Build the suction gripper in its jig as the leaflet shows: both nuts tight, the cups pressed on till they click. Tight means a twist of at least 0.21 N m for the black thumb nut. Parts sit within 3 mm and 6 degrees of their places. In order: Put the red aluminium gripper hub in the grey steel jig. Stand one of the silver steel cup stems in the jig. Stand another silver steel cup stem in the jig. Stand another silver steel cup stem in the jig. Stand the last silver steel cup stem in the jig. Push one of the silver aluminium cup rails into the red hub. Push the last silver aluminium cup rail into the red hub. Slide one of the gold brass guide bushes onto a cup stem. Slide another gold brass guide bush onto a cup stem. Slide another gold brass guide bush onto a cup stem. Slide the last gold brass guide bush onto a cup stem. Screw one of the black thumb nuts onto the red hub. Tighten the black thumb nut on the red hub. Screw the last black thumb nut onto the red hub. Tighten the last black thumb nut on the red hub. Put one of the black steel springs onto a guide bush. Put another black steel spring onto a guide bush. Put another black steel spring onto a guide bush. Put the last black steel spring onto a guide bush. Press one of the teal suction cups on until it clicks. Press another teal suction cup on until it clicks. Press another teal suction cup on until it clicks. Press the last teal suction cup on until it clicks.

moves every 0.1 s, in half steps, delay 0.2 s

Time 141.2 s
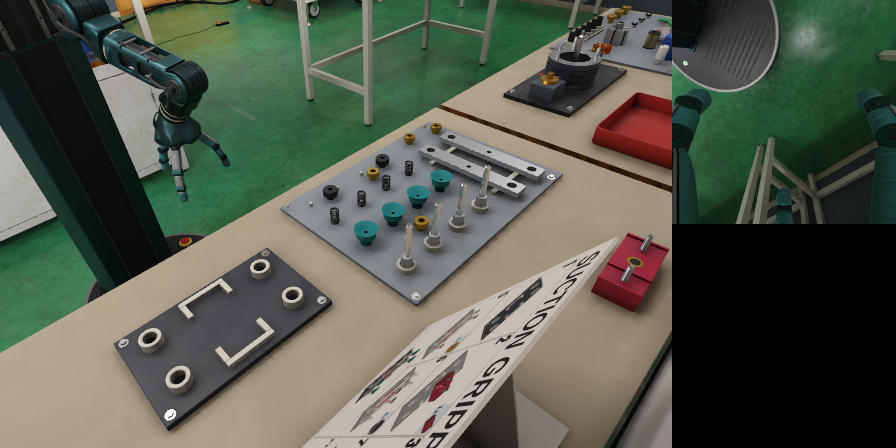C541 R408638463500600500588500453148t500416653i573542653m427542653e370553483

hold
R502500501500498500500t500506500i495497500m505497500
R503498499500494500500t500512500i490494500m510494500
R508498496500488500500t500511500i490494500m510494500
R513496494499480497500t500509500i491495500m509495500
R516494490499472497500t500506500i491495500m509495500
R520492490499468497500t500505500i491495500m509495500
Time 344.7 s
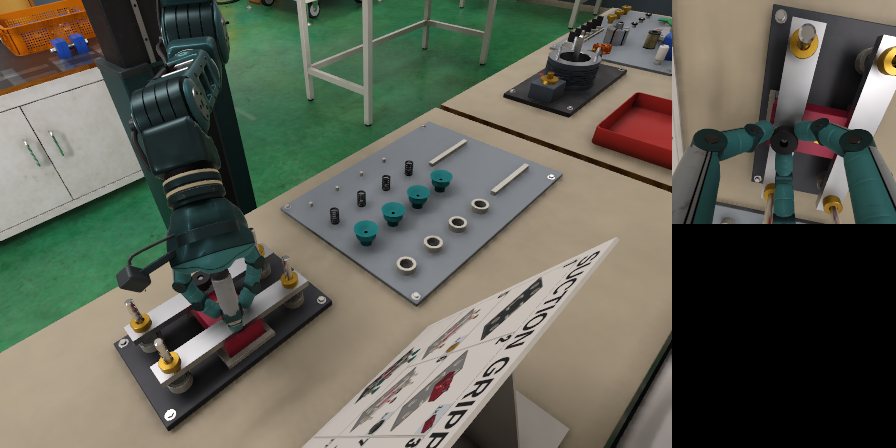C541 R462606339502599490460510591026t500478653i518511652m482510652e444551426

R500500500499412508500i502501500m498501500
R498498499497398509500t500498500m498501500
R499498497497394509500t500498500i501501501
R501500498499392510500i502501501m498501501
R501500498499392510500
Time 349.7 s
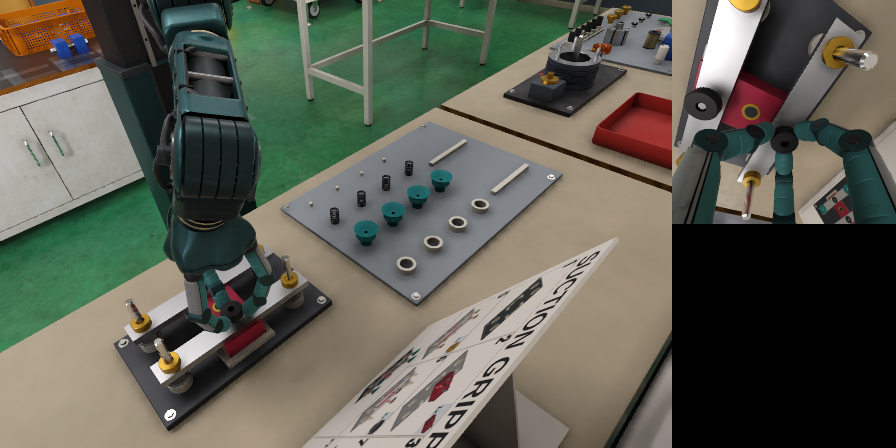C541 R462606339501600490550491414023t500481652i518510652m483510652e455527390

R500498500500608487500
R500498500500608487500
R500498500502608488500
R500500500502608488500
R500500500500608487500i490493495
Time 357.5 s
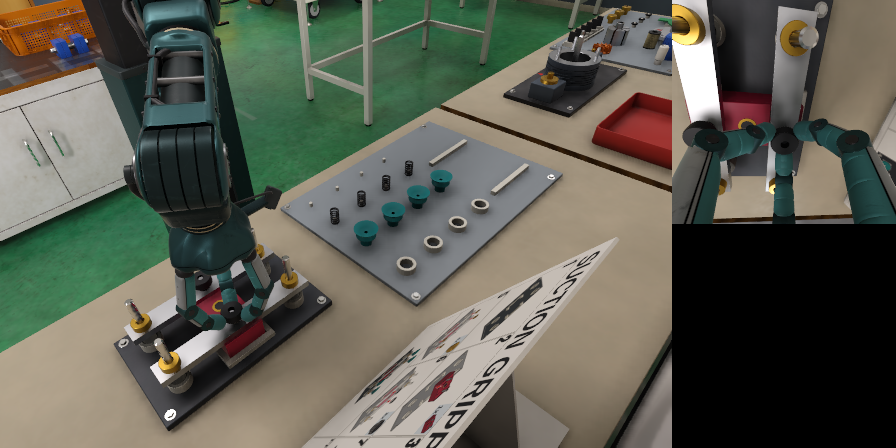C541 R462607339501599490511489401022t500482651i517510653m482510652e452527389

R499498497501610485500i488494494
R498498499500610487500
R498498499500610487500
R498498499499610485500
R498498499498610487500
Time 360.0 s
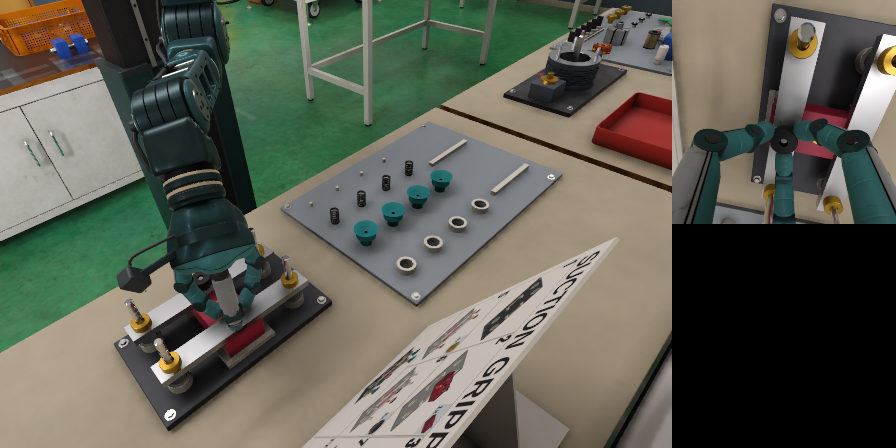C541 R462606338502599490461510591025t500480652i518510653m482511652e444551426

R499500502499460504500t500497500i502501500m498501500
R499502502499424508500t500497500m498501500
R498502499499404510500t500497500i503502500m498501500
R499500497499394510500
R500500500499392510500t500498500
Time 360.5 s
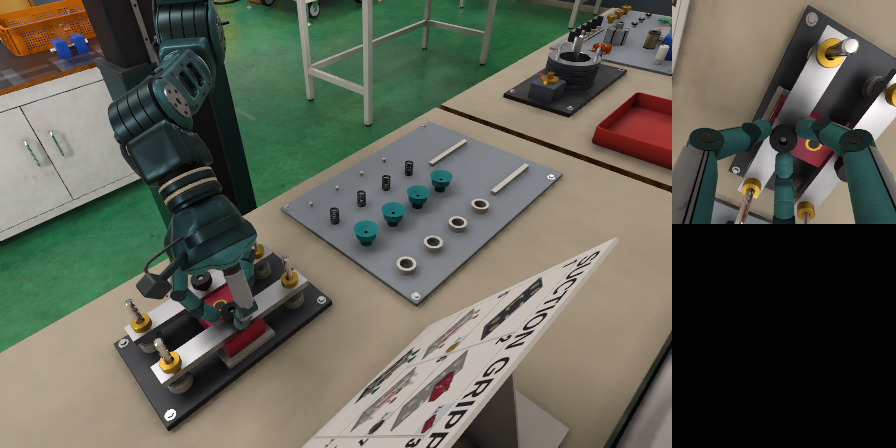C541 R461606339501599490422507562031t500476652i520512653m479512652e442550421

R500500500499392510500
R500500500499390510500
R498500499498390512500m499500500
R498500499498392512500
R501498498500392513500
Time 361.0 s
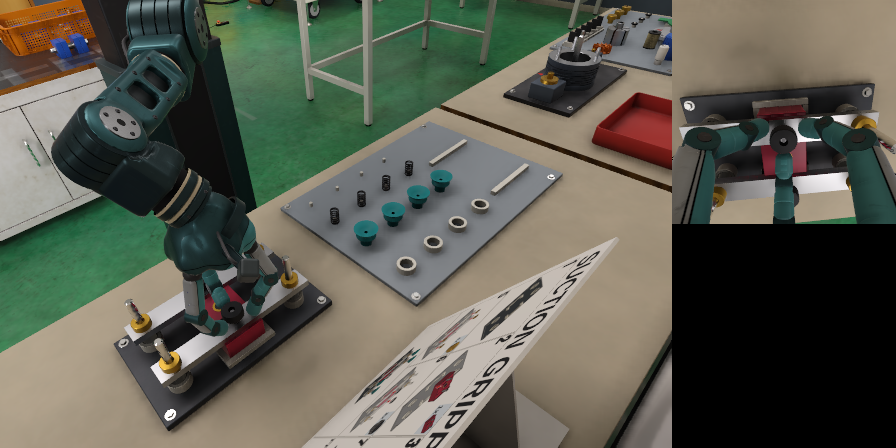C541 R461606339502599489407498463034t500474652i522513653m478513652e442541404

R503498499500392513500
R502500501500392513500
R502500501498392512500
R500498500498390512500
R500498500498392512500
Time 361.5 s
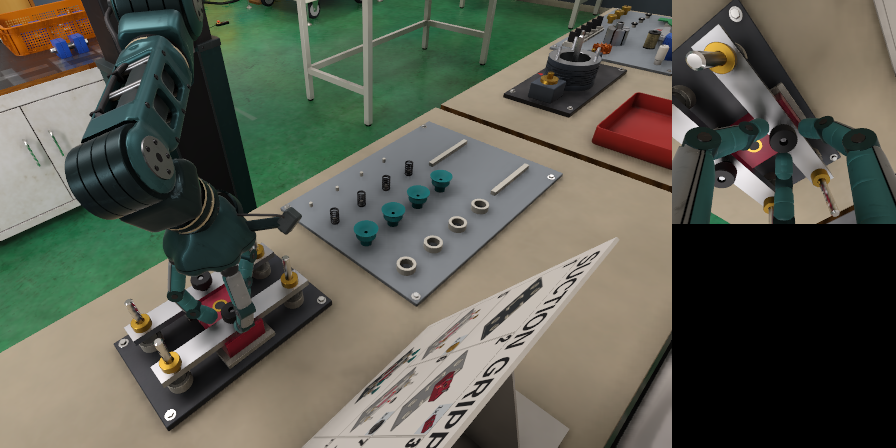C541 R462606338502599489484490402035t500474652i522513653m478513652e449528390

R502498501498392512500
R502500501498392514500
R500500500496392513500
R500500500496392511500
R502502501496392511500
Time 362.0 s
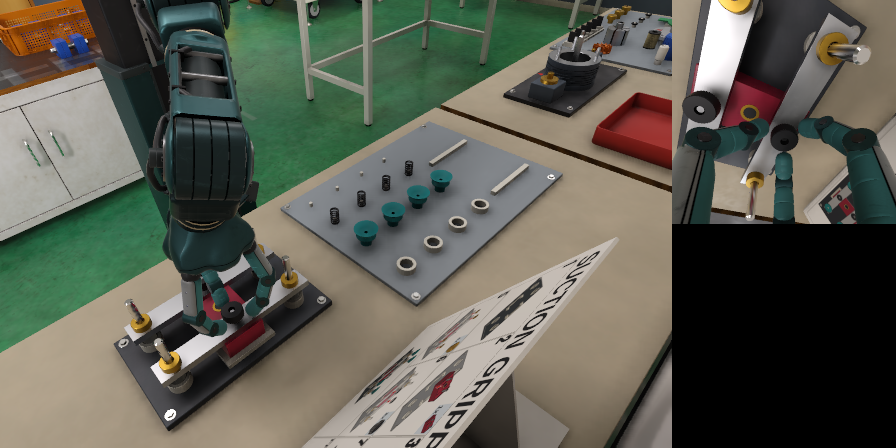C541 R461606338503599490578492437035t500474652i522513653m478513652e456532395

R502502501496392511500
R500500500496392513500
R500500500496392513500
R501500503496392511500
R499500502497392509500
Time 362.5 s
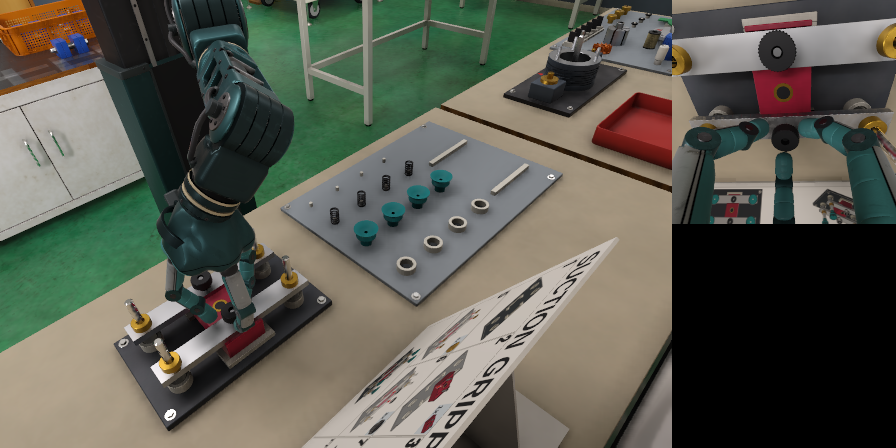C541 R462606338502599490594502535035t500474652i522513653m478513652e454544412

R499502502497392509500
R500502500497396509500
R500500500497402509500
R500500500496424507500
R499500497497462503500
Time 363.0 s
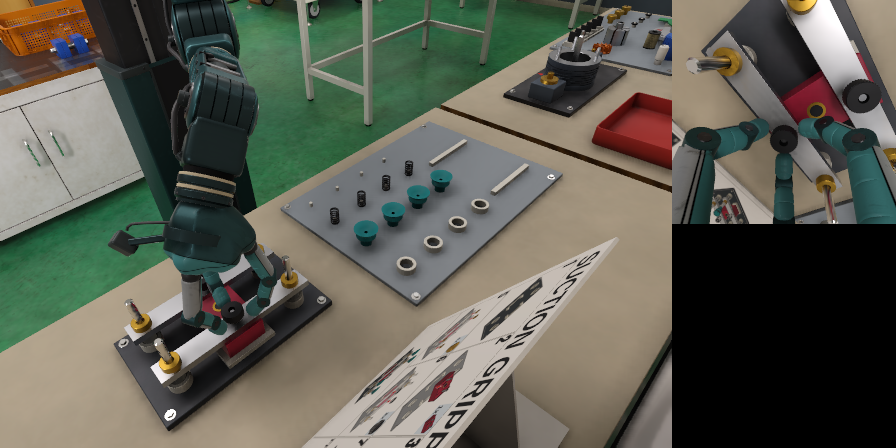C541 R462606339502600490520509597035t500474652i522513653m478513652e447551425

hold
hold
R501500503
hold
hold
R500500500
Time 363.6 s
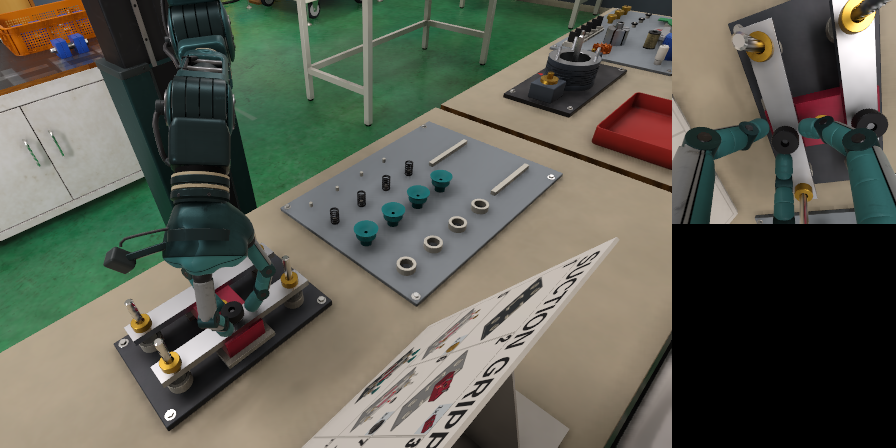C541 R462606338502599489504511599035t500474652i522513653m478513652e446551426

hold
R500504500
hold
hold
hold
Rt500505500i495497499m503498500
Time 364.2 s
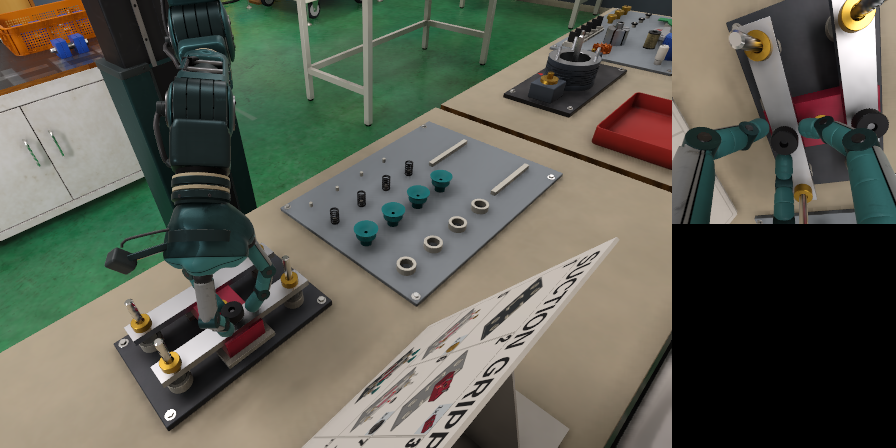C541 R461607338502599489504511599035t500474652i522513653m478513652e446551426

hold
Rt500505500i495497500m503498501
R500500500501508498500t500504500i497498500m503498500
R500500500501540496500i501500500m504498500
R502500501503576492500t500502499i496498498m504498498
R502500501503596491500t500505497i492495496m507496496
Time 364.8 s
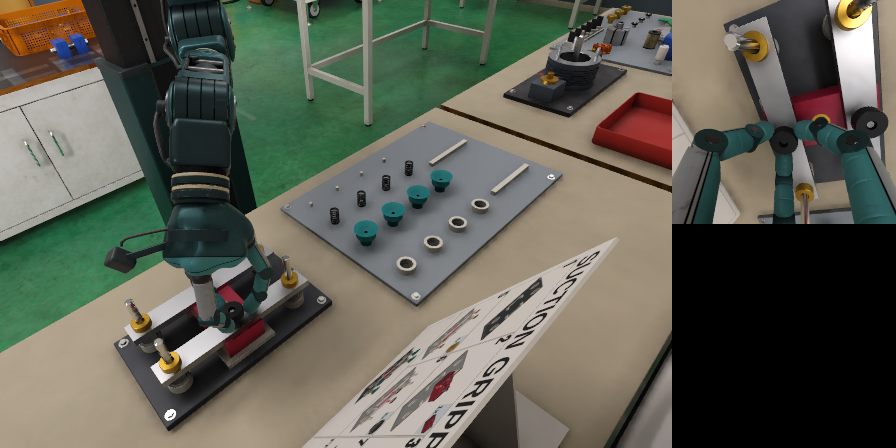C541 R461607339502599490517510598025t500480653i518510653m481511653e447551426

R501500498501604490500t500507496i490494495m508495495
R501500498501608490500t500508496i490494495m509495495
R501498498501610490500m510494495
R501498498502608488500
R501498498502608488500
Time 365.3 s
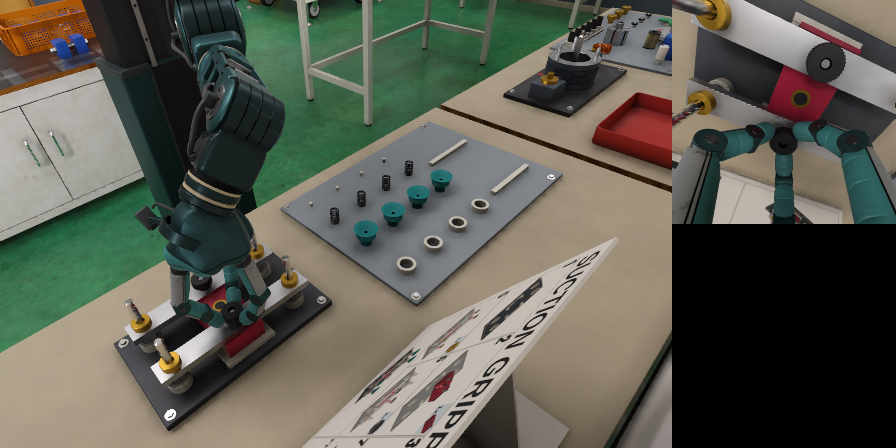C541 R462607339502599489592502540023t500481651i516509652m482510652e454545414

R501498496504608489500
R501498496504610487500
R501498498502610486500
R499498497502608488500
R499496497502608486500
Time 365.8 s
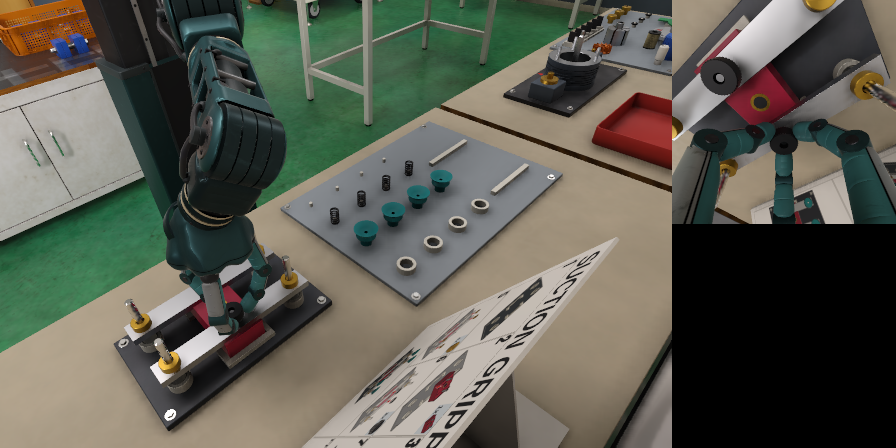C541 R462607339501599489581492442023t500481651i517510652m482510652e457533396

R501496498502610486500
R501498498501610485500t500506498i489493494
R499498497501610485500
R499498497501610485500
R499498497501610485500
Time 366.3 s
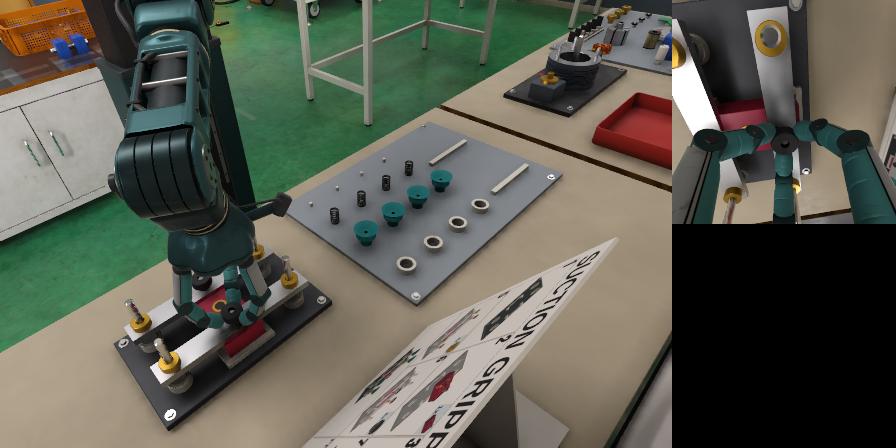C541 R462607339500599490490490401022t500482651i517510652m483510652e450527389

R499498497499610485500
R499498497499610485500i488493494m509496496
R498498499499610485500
R498498499498610487500
R498498499498610487500
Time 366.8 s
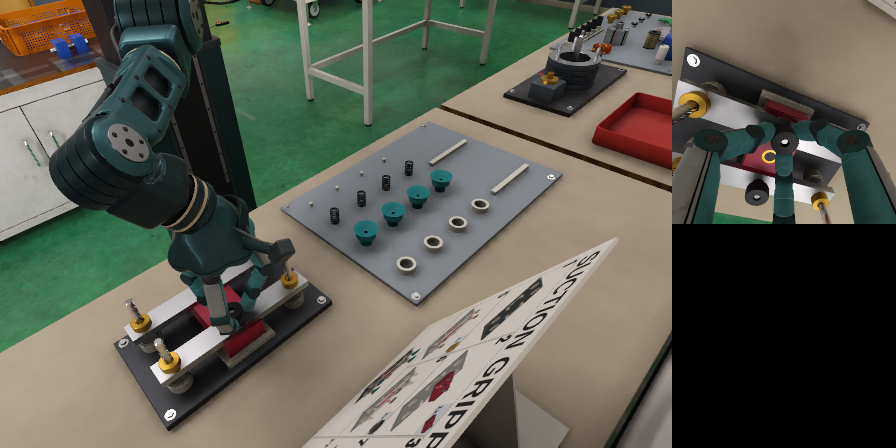C541 R462607339501600491409497458023t500481651i517510653m483510651e442539402

R498498499498610487500m508497497
R498498499498610487500
R497498501498612487500i488493493m508497497
R499498502497606489500m508497497
R500498500499600491500i489493494m508497497
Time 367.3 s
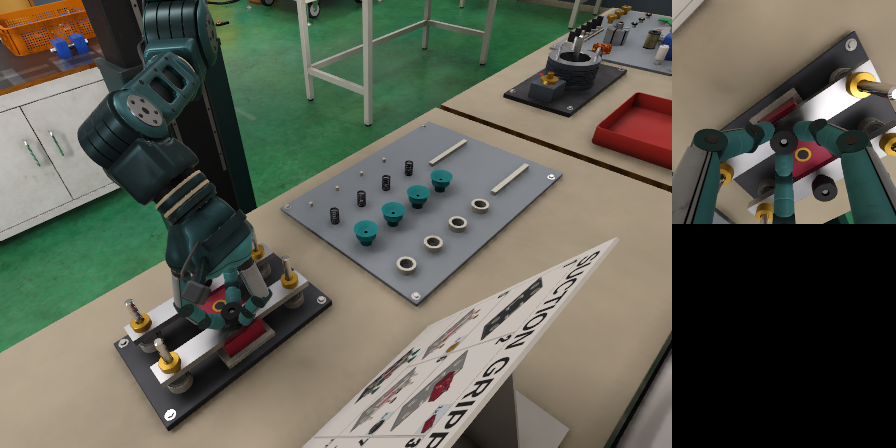C541 R462607339502600491418506557023t500480652i517510652m483510651e442549420

R500496500497578491500i489493494m508497497
R500496500496538494500i490493494m509497497
hold
Rt500506497i491494495m507497497
Rt500505498i493494496m505498498
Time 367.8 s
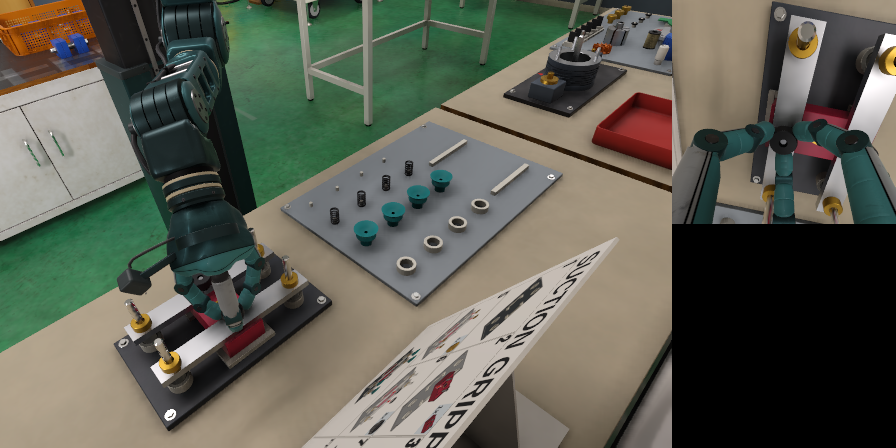C541 R462607339502599490461510591023t500480652i516509652m482510652e444551426

Ri493494496m505498498
Ri492494496m505498498
R500494500i492494496m506498498
Ri492494496m506498498
Ri492494495m506498498
Rt500506497i491493494m508497497
Rt500505498i492494495m506498498
Rt500504498i493495496m505498498
Rt500502500i497498499m502499500
Rt500499500i501500500m499500500
Rt500499500
R500500500499494502500t500498500i501501500m499501500
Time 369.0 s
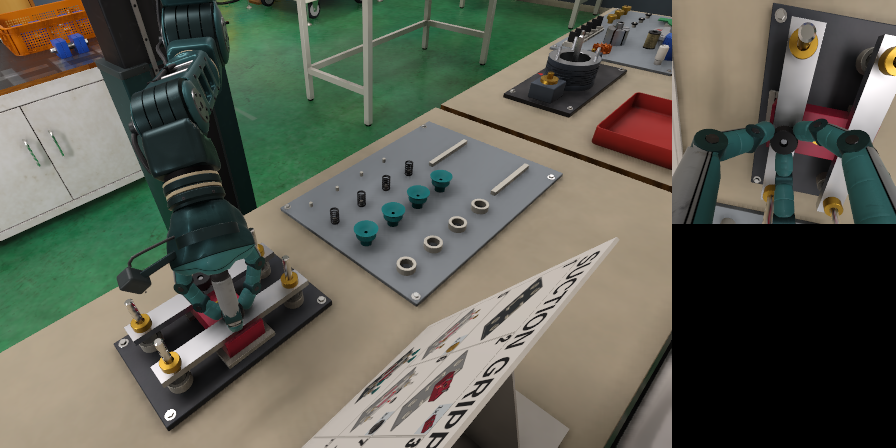C541 R462606338502599490461510591024t500480652i517510652m481511652e444551426

R499502502501462504500t500497500i502501500m498501500
R499502502499426508500t500497500i503502500m497502500
R498502499499406510500t500497500i503502500m498501500
R498502499499396510500
R500500500499392510500t500498500
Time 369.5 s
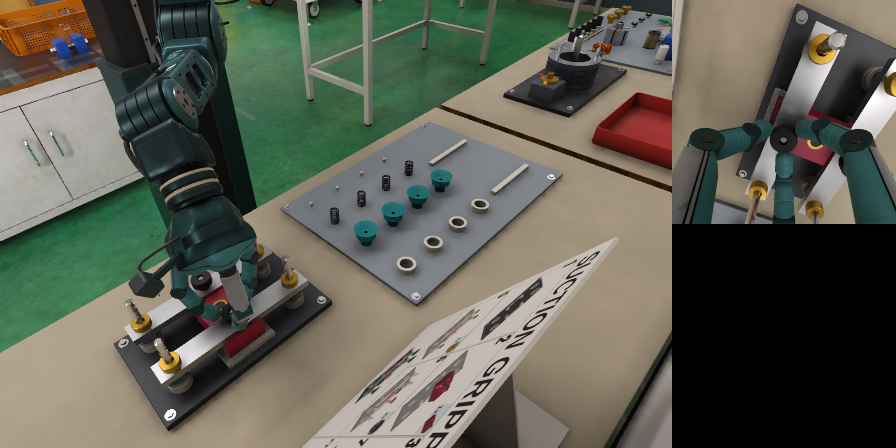C541 R462606339502599490429508570032t500476652i520512652m478513652e442550421

R501498498499392510500
R499500497498392512500
R498500499498392512500
R500500500500392513500i501500500
R500498500500392513500
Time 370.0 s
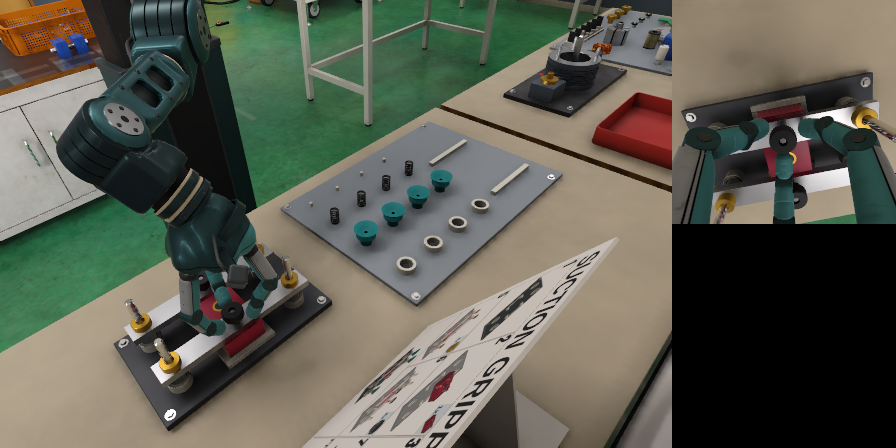C541 R461607338501599489403499475035t500474652i522513653m478513652e442541404

R500498500499392510500
R500500500499392510500
R502500501500392513500
R502498501498392514500
R503498499498390514500
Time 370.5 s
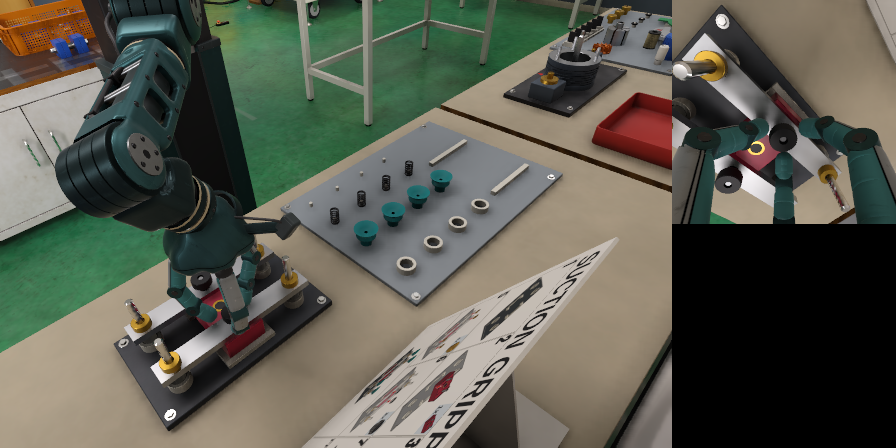C541 R461607338503599489472490405035t500474652i522513653m478513652e448528390

R502500501498392512500
R503498499498392512500
R500500500496392513500
R500502500496392513500
R502502501496392511500
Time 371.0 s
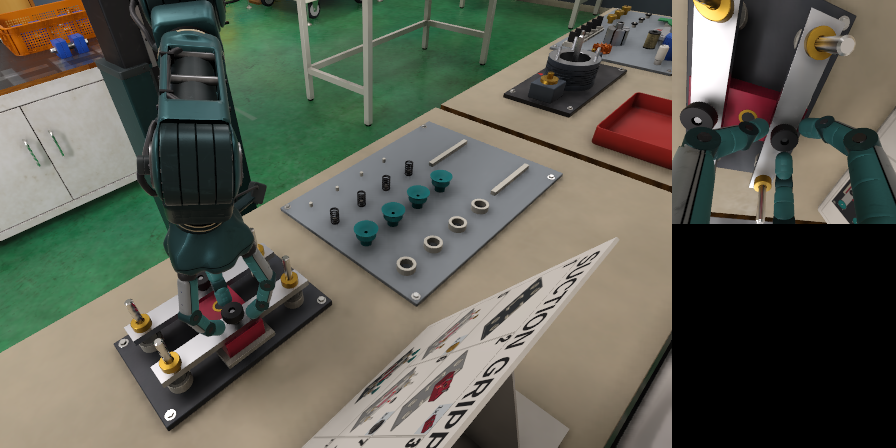C541 R462606338503599490569491428035t500474652i522513653m478513652e456531395

R502500501496392511500
R499500502496392511500
R500500500496390511500
R500500500496392511500
R499502502496392511500
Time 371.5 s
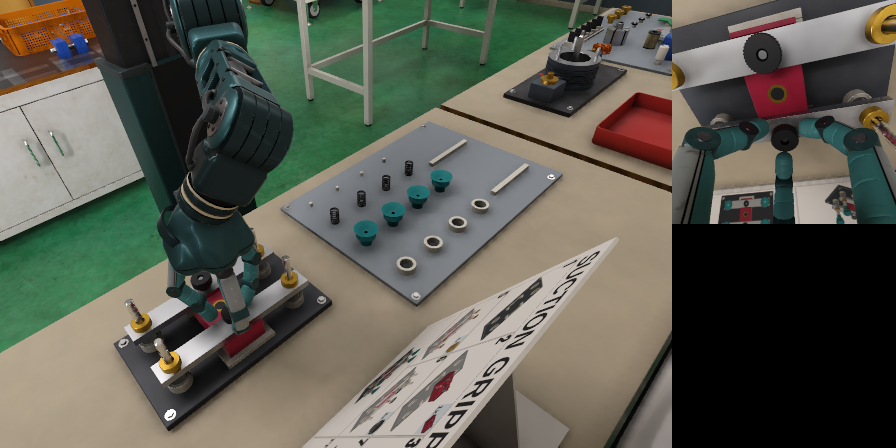C541 R462606338503599490597500523035t500474652i522513653m478513652e454544412

R499502502496392511500
R502500501496396511500
R500500500497402509500
R500500500496420505500
R501500498497458501500
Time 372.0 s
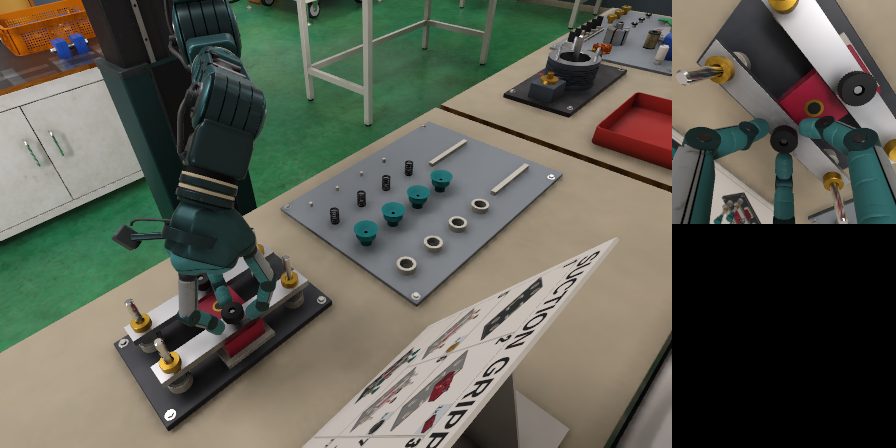C541 R462606339501600490531509595035t500474652i522513653m478513652e447551425

hold
R500500500
R499500502500500500500
hold
hold
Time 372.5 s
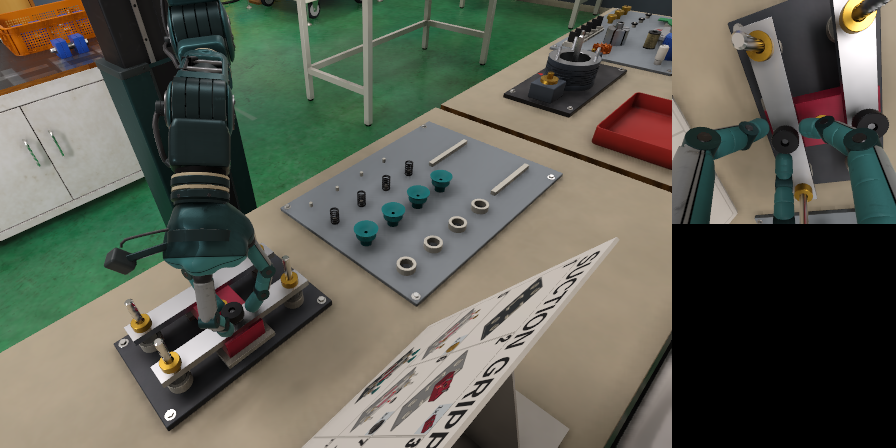C541 R462606338502599489504511599035t500474652i522513653m478513652e446551426

hold
hold
R502504501
hold
hold
hold
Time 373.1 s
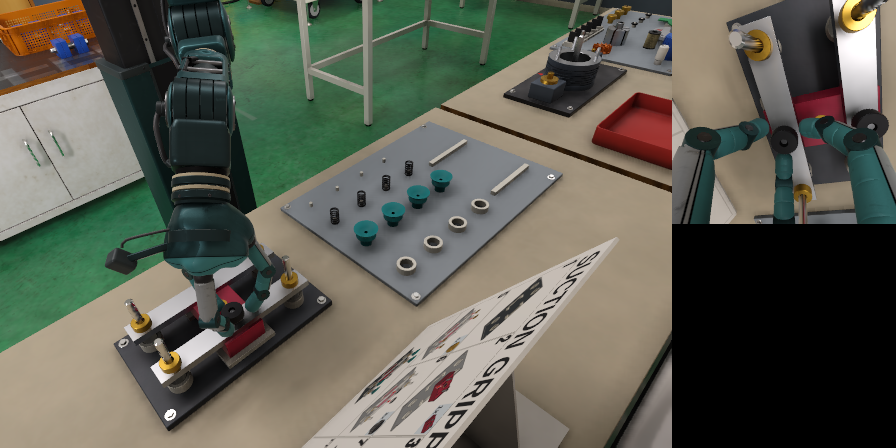C541 R462607339502599489504511599035t500474652i522513653m478513652e446551427

Rt500504500i496498500m504498500
Rt500505500i495497500
R500500500500502500500t500505500m504498500
R500500500501508498500t500505500i496498500m504498500
R500500500501540496500t500503499i496498498m504498498
R500500500503576492500t500505497i492495496m508495496
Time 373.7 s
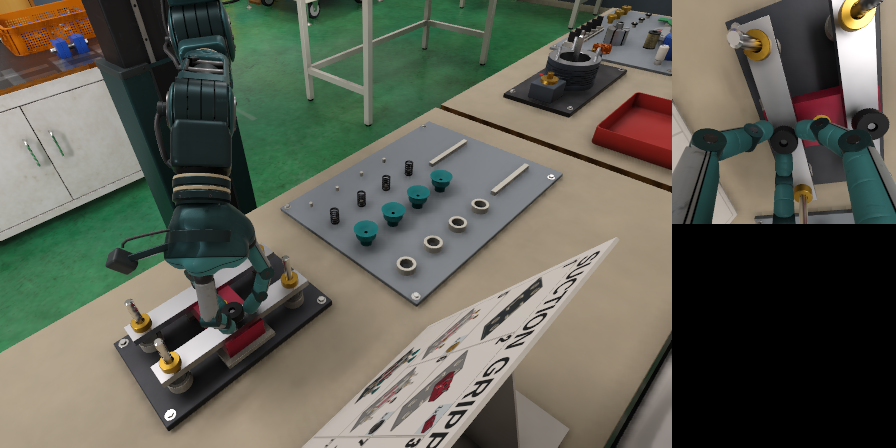C541 R462607339502599489506510599026t500479653i518510653m481511653e446551426

R500500500501596490500t500508496i489494494m511494494
R501500498501604490500
R501498498501608490500t500507497i491495496
R501498498502610488500
R501498498502610488500
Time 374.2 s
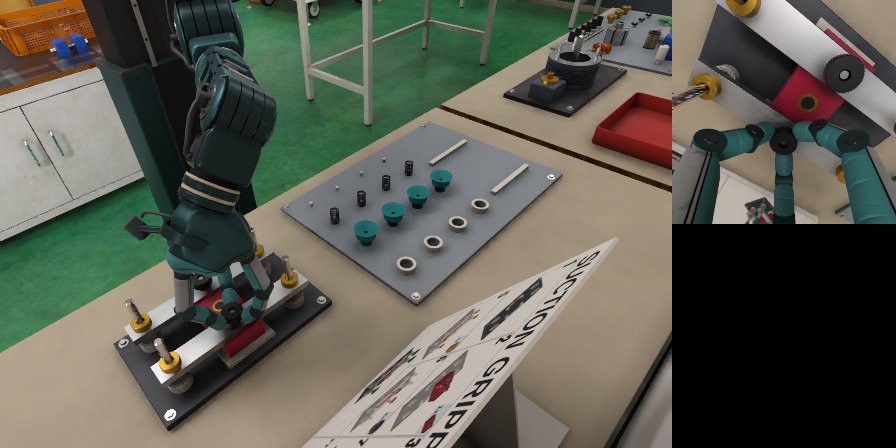C541 R462607339502599489581505558023t500480652i516509652m482510652e452547417

R501498498504608489500
R501498498504608489500
R501498498502610486500
R501498498502610486500
R499498497502608486500
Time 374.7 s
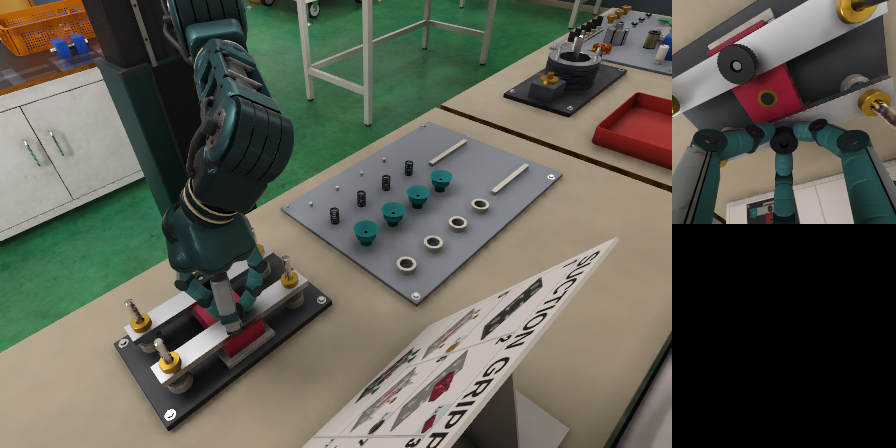C541 R462607339501599489591494459023t500481651i517510652m482510652e457535400

R499498497502608486500
R501498498502610486500
R501498498502610486500
R499498497501610485500t500505498i490494494
R499498497501610485500
